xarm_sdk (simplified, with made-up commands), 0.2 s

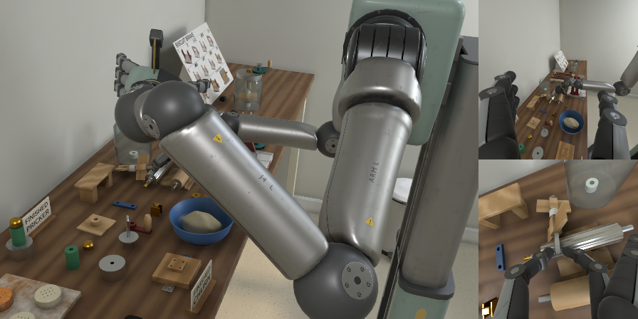R 638 -222 61, 62 -3 -79, -21 -97 -13, 13, tips 0 -16 145, 23 103 129, 0 14 146, -23 100 132. L 438 225 504, 29 -95 -13, -95 -27 -11, 126, tips 0 76 145, 23 -74 147, 0 -74 147, -23 -74 147. Base. Camera 115 1001 792, 19 -86 -47, -97 -25 6
right.set_servo_cartesian([638.4, -222.5, 61.5, -170.9, -37.1, -17.7])
right.set_gripper_position(85)
right.move_thumb(0.0, -16.1, 145.0)
right.move_index(23.0, 103.0, 128.9)
right.move_middle(0.0, 14.3, 146.4)
right.move_ring(-23.0, 99.8, 131.7)
left.set_servo_cartesian([438.2, 225.0, 504.1, -137.8, -80.2, -115.7])
left.set_gripper_position(850)
left.move_thumb(0.0, 75.7, 144.9)
left.move_index(23.0, -74.1, 146.5)
left.move_middle(0.0, -74.1, 146.5)
left.move_ring(-23.0, -74.1, 146.5)
base.move(0.0, 0.0, 0.0)

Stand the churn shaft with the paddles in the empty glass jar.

right.set_servo_cartesian([638.9, -222.2, 60.1, -174.7, -37.6, -16.1])
right.set_gripper_position(99)
right.move_thumb(0.0, -16.5, 145.1)
right.move_index(23.0, 102.9, 128.6)
right.move_middle(0.0, 15.7, 147.0)
right.move_ring(-23.0, 103.7, 127.7)
left.set_servo_cartesian([438.6, 224.8, 504.0, -137.7, -80.2, -115.8])
base.move(0.1, 0.0, 0.0)
